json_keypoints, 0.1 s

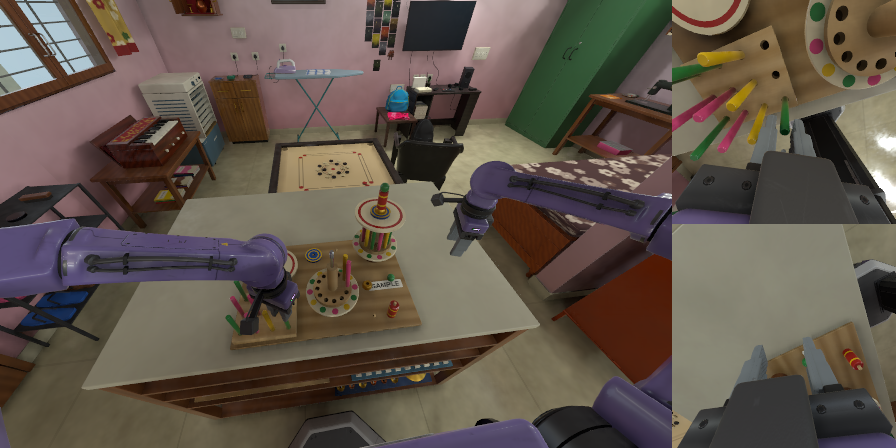R 487 -398 183, 0 0 -100, -94 34 0, 48. L 384 84 133, 0 0 -100, -52 -85 0, 21. Base. Camera 132 -12 661, 71 -10 -70, -14 -99 0
{"right": {"points": [486.8, -398.9, 302.5, 518.8, -409.9, 182.5, 455.1, -386.9, 182.5]}, "left": {"points": [384.5, 83.9, 253.4, 373.5, 67.1, 133.4, 394.5, 101.7, 133.4]}, "base": [0.0, 0.0, 0.000]}

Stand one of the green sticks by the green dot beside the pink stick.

{"right": {"points": [486.4, -399.0, 302.6, 518.5, -410.1, 182.6, 454.8, -387.1, 182.6]}, "left": {"points": [384.1, 83.4, 252.3, 373.4, 66.5, 132.2, 394.4, 101.2, 132.3]}, "base": [0.0, 0.0, -0.001]}
